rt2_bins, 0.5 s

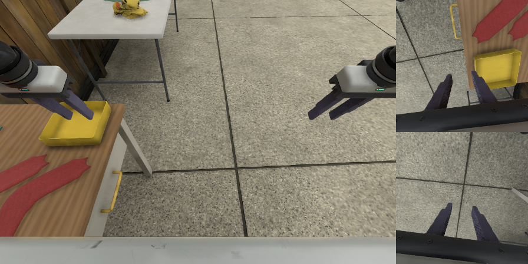R 462 -354 991, 24 0 -97, 0 100 0, 49. L 461 337 991, 25 0 -97, 0 100 0, 49. Base. Head 0 55. Camera 143 0 1352, 58 0 -82, 0 -100 0

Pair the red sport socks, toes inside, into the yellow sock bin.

0 128 128 128 128 128 128 157 128 128 128 128 128 128 157 212 128 128 128 128
